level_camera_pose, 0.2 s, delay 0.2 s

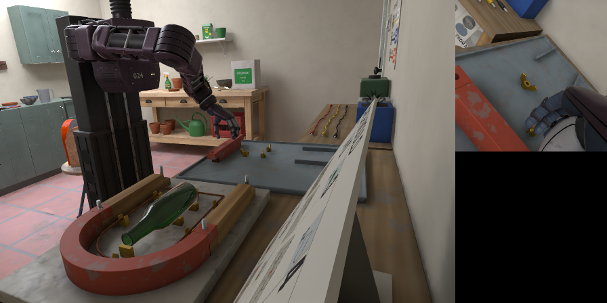R -18 249 1006, 1 100 0, 97 -1 -22, 45, tips 13 11 104, 17 68 106, 3 68 105, -11 69 102, -23 70 92. Base. Camera 321, -2 29 96, 100 6 0
R495562501501600500597499478045t500500500i500500500m500500500r500500500l500500500 B500500500

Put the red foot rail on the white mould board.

R496568501500600500597500477045i500501500
